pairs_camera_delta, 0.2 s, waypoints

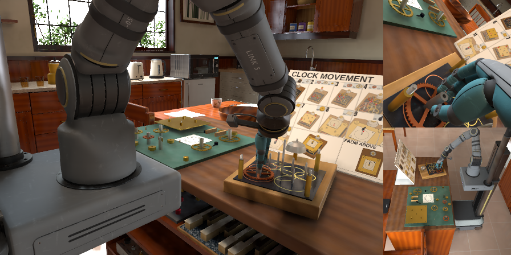R 164 81 672, -5 93 36, 31 -32 89, 15, tips 13 26 105, 20 54 105, 5 53 105. Base. Camera 323, 1 -97 -26

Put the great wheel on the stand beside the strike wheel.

position x=+1 y=-8 z=-3 grip=+1 thumb thumb_x=+0 thumb_y=+0 thumb_z=+0 index index_x=+0 index_y=+0 index_z=+0 | base forward=+0 left=+0 turn_left=+0.0
